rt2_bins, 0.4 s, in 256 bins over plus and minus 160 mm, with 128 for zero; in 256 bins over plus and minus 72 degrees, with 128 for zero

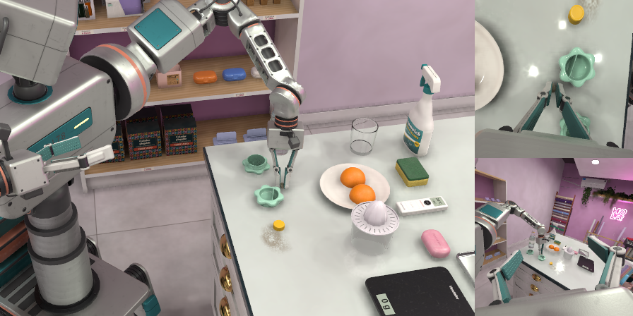R 376 -118 447, 33 94 -7, 87 -27 42, 144. L 512 437 19, 11 -17 -98, -85 -53 0, 11. Camera 1121 -798 1216, -41 66 -63, 84 54 2

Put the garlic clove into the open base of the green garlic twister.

0 128 128 128 128 128 128 0 124 130 156 128 128 134 240
